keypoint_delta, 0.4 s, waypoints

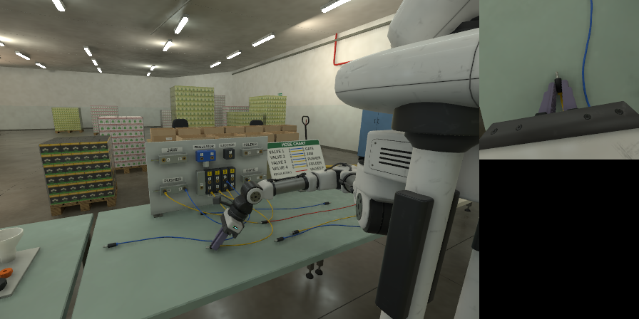R -82 458 707, -56 82 -12, -19 2 98, 13. Base. Camera 475, 0 21 98, 100 -1 0

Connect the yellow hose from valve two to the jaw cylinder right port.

R488339488491501572512500547
